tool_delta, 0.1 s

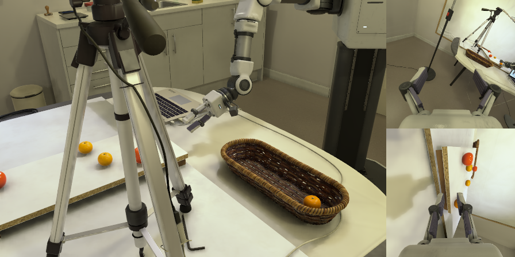R -29 509 1034, -79 42 -45, -35 -91 -24, 28. L 968 423 893, -75 13 -65, -64 -41 66, 96. Camera 612, -2 45 89, 100 4 0

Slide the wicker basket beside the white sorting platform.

R478494539485503502500 L500500500
